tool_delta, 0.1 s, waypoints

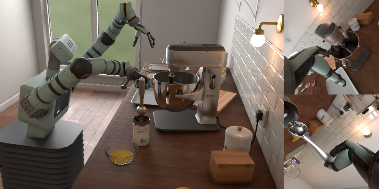R 10 447 1232, -6 9 -99, 100 0 -6, 20, tips 12 22 104, 16 55 105, 4 56 105. L 14 329 1558, 0 100 0, -99 0 16, 81, tips 13 10 103, 18 -89 104, 3 -89 105. Camera 734, 1 36 93, 100 -2 0

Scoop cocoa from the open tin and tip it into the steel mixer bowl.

R504500501500500500486t505534484i500476490m500488495 L501500500500500500500
